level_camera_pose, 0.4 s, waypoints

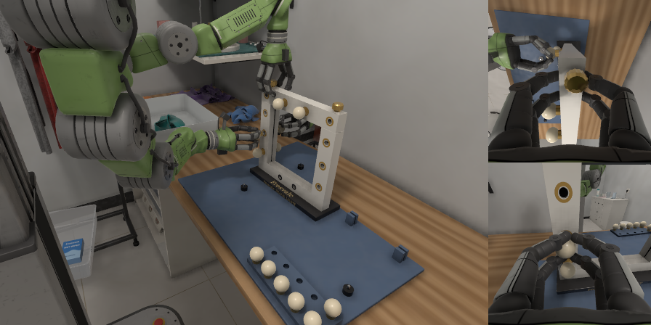R 45 435 941, 87 12 48, 48 0 -88, 0, tips 22 -5 145, 18 9 146, -18 8 145, -18 -12 147. L 104 283 957, 3 100 2, 83 -4 56, 26, tips 19 23 144, 18 -20 143, -18 -19 143, -18 23 144. Base. Camera 1391, 1 50 87, 100 -2 0
R511609485587512548548500412000t500500500i500500500m500500500r500500500 L526571489503600502583496556026t500500500i500500500m500500500r500500500 B500500500

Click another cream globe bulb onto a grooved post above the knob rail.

R514609486588512547547499412001t496497501i500499500m500501500r500504499 L526574489502600501583498556012t500461477i500547467m500547467r500449465
